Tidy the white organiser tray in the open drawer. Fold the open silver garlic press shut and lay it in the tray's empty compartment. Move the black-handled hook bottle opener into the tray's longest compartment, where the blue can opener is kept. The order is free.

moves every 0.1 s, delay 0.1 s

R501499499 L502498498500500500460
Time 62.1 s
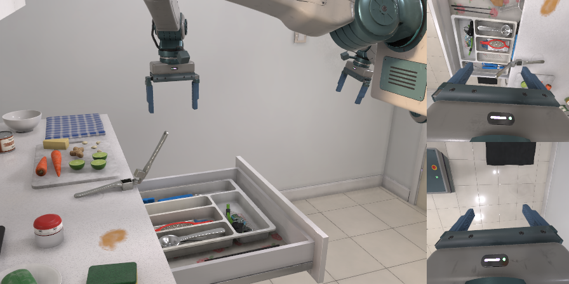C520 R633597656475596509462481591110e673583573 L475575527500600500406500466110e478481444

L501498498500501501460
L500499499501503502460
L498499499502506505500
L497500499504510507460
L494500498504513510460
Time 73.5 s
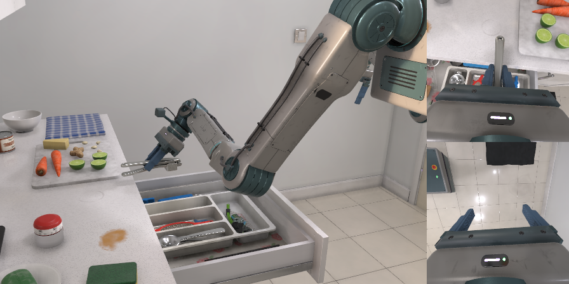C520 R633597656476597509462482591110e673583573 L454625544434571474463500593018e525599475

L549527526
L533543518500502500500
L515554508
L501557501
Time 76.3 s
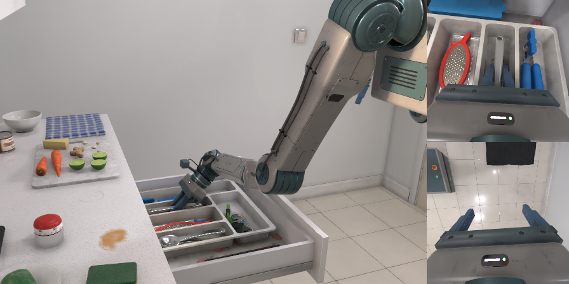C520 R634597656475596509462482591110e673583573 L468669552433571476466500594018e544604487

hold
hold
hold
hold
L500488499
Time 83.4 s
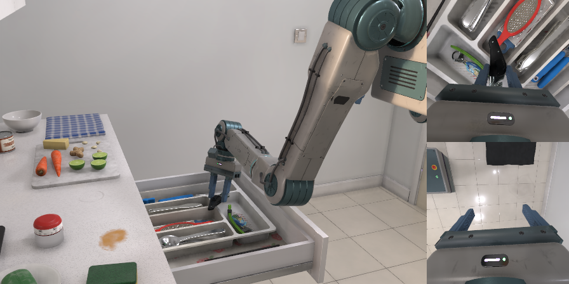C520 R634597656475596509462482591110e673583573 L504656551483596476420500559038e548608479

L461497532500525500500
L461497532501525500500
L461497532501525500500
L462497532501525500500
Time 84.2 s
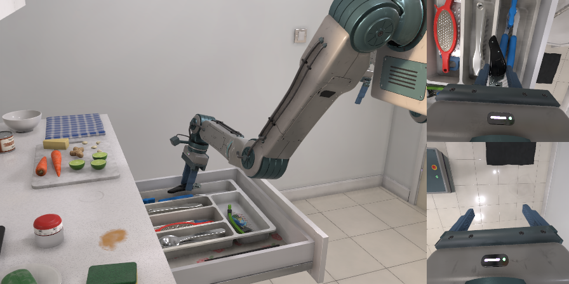C520 R634597656475596509462482591110e673583573 L478655573473596489465500593038e535598496

L488498510500509500500
L494498505
hold
L500497500
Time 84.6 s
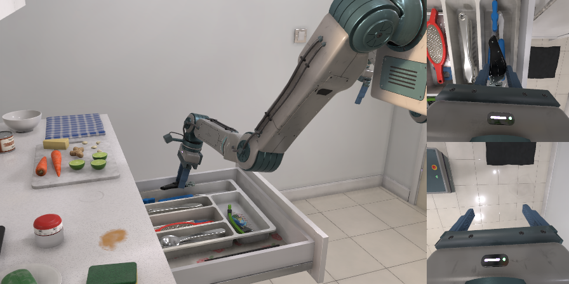C520 R634597656475596509462482591110e673583573 L474655576472596492474500597038e532595500

hold
hold
hold
L498506499
L495514498
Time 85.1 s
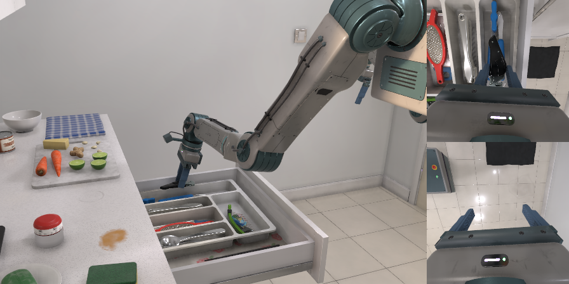C520 R634597656475596509462482591110e673583573 L474655576472596492475500597038e532595500

L493521497
L493524497
L496523498
L498520498
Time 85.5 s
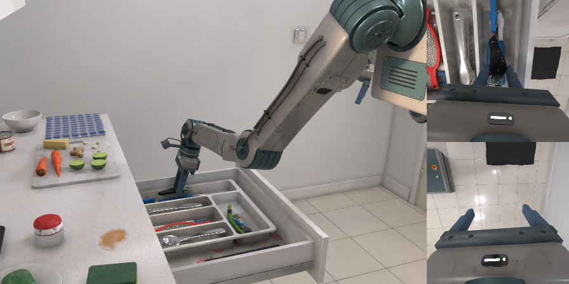C520 R634597656475596509462482591110e673583573 L471661576472596492474500597038e531594502

L500512499
L501506499501500500510
L501501500501500500507
L501499499
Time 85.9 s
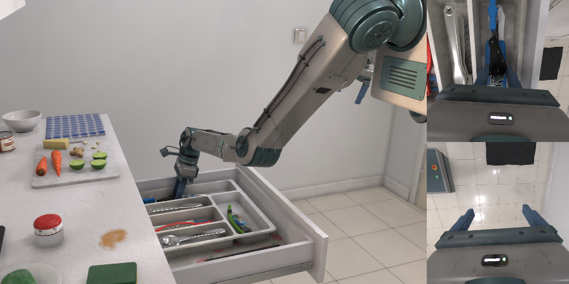C520 R634597656475596509462482591110e673583573 L471667576472596492474500597038e531593504

hold
hold
hold
hold
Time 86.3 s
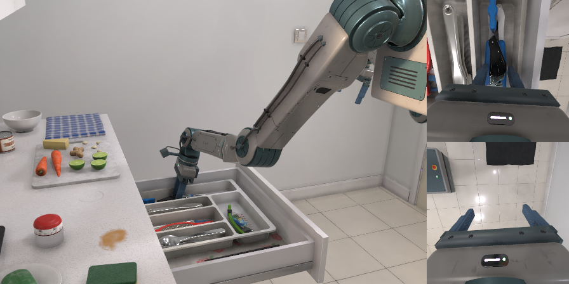C520 R634597656475596509462482591110e673583573 L471667576472596493474500597045e531593503

hold
L502489499
L504479500
L506465501
L507455501499501502540
L506453501499505507540
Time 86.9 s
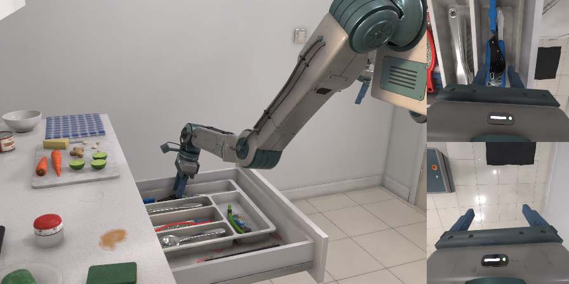C520 R634597656475596509462482591110e673583573 L472662576472596493474500597045e532594502

L504456501499508512540
L502462500498511516540
L500465500498511518530
L500467501498512519500
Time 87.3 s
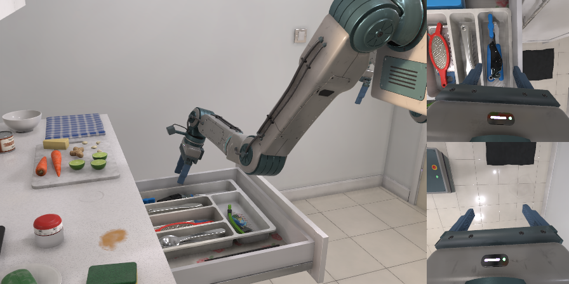C520 R634597656475596509462482591110e673583573 L473648577461592494482498598081e534597498

L500468502498512519500
L500470501498512518500
L500473501498511517500
L500478501499508514500
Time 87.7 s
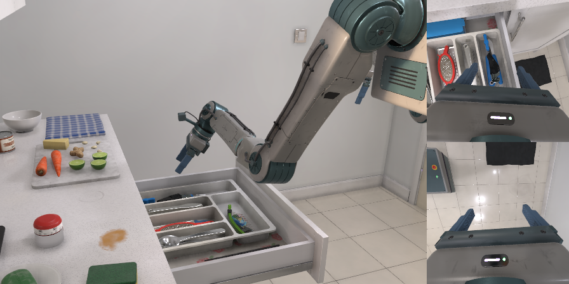C520 R634597656475596509462482591110e673583573 L473637577442581499496498600090e540601494

L500483501499506511500
L501488500
L501494500500502503500
L501497499500501501500
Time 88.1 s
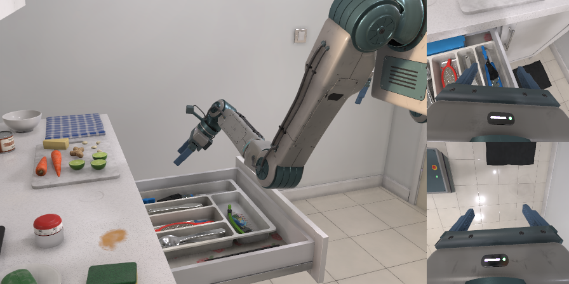C520 R634597656475596509462482591110e673583573 L473631578431573503505500600090e544603492

L500498499
hold
hold
hold
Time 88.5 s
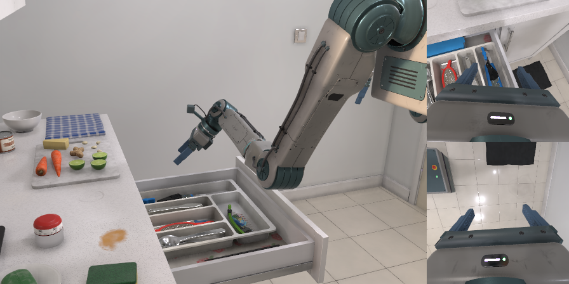C520 R634597656475596509462482591110e673583573 L473631578431572504506500600090e544603492

hold
hold
hold
hold
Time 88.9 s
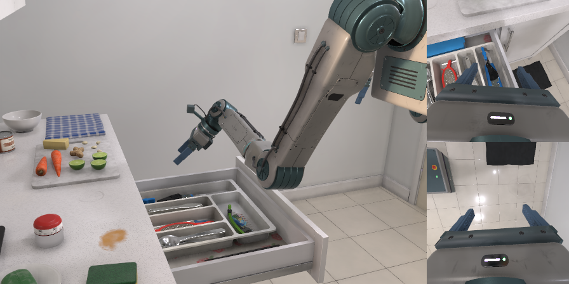C520 R634597656475596509462482591110e673583573 L473631578431572504506500600090e544603492

done
